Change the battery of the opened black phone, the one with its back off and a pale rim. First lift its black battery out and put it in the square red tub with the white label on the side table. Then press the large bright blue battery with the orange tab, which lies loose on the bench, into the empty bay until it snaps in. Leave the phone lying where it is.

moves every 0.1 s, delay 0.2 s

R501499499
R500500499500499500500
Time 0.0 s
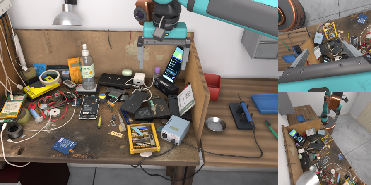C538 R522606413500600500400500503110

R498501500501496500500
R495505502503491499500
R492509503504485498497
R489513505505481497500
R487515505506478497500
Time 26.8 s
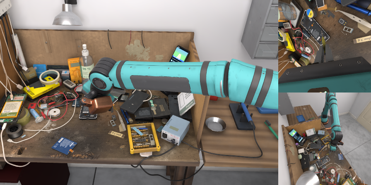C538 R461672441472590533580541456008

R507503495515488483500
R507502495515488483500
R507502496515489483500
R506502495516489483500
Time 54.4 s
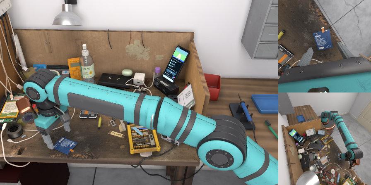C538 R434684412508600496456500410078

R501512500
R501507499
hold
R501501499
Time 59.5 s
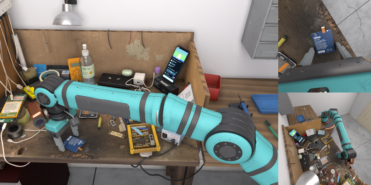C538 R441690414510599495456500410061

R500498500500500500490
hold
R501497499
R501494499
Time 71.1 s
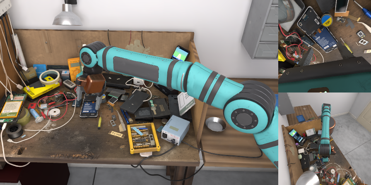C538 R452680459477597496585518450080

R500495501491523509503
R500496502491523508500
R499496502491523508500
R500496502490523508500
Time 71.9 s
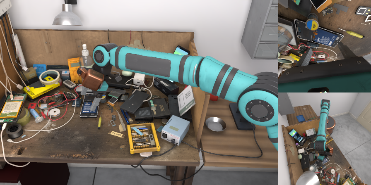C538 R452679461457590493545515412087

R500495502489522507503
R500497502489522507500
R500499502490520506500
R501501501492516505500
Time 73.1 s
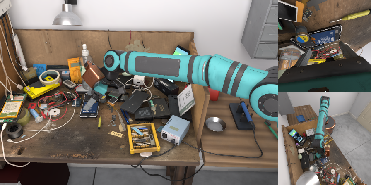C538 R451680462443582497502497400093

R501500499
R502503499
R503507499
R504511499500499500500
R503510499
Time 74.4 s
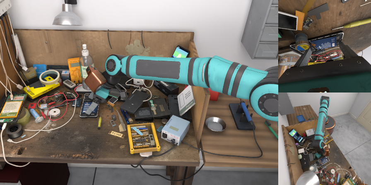C538 R452685462443582496503497400093

R501499499
R501500499
hold
R500501500
R500501500
hold
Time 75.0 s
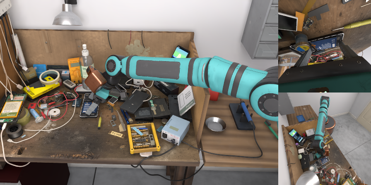C538 R452686462443582496503497400093

R501498499
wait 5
R501500499
R501501499
R501502499
hold
R501502500
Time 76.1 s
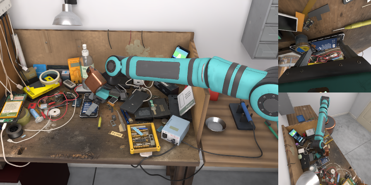C538 R452686462443582496503498400093

R501502502499500499495
R501502503
hold
R500502502499501500496
hold
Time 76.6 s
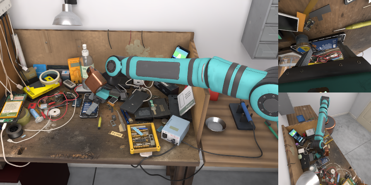C538 R452687463443582496503498400088

hold
hold
R501503500
R501504500499500500496
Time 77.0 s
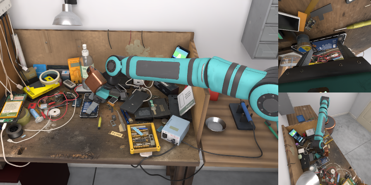C538 R452687463443582497502498400084

hold
R501504500
hold
hold
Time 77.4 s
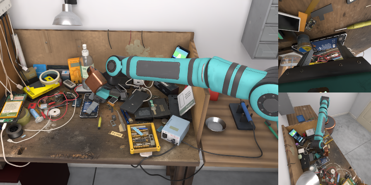C538 R452687463442581497503498400081

R500499500
R500495500
R500493500
R501491500
R501489498
R501489497500500499489
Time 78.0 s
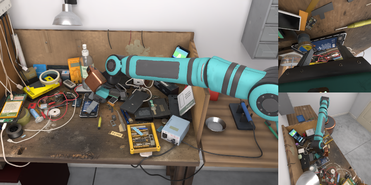C538 R452686464443582496502497400080

R500492496
R499496495501500499470
R500500494
R500503494502500500476
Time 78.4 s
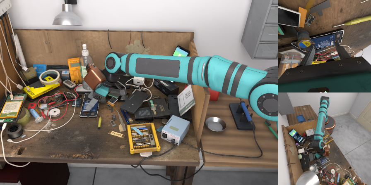C538 R452684463443582496502497400048

R500505496
R500505497
hold
hold
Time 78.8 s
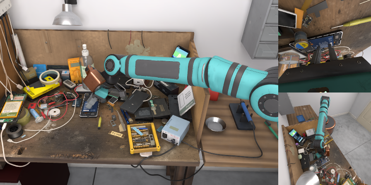C538 R452685462443582498502499400024

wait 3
R501499499
R501500499
R501501499
R501501499
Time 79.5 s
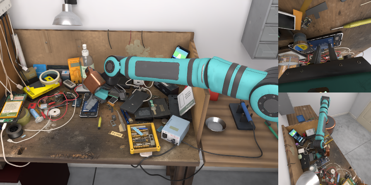C538 R452686462443582498502499400024

R501501499
R501502500
R501498499
hold
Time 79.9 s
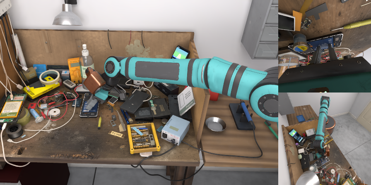C538 R452686462443582498502499400024

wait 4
R500500500
R500503500
R500506500
R501508500
R500511500
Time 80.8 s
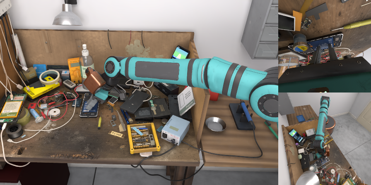C538 R452686462443582498502499400024

R500512499
R500512499
hold
hold
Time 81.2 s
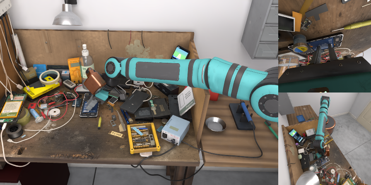C538 R452687462442582498502499400024

R500501500500500499500
R500501499499500498500
R501492499
R503480497
R508464492
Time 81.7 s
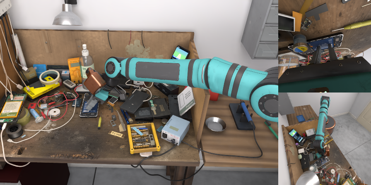C538 R452687462443582498502499400024

R515451486500500500512
R522444478
R527441473500500500523
R530441470
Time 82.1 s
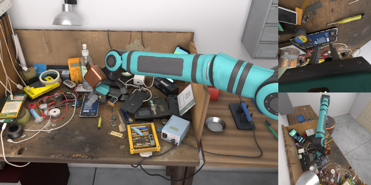C538 R455674459443582497502498400036

R530443471500500500522
R525454476
R518466483
R510481490
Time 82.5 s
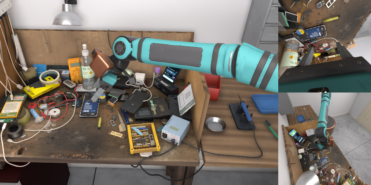C538 R464657450443582498502498400077

R505490495
hold
hold
hold
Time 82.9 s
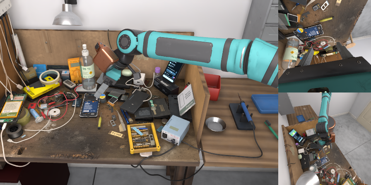C538 R466652447444583497502498400077

hold
hold
hold
hold
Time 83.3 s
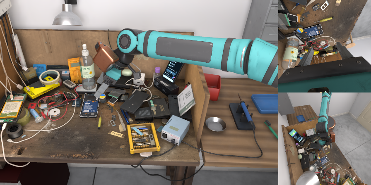C538 R466652447444583497502498400077

hold
hold
hold
hold
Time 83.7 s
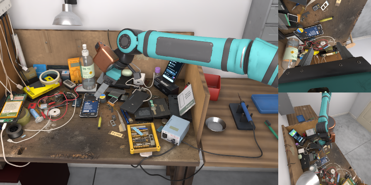C538 R466652447444583497502498400077

done
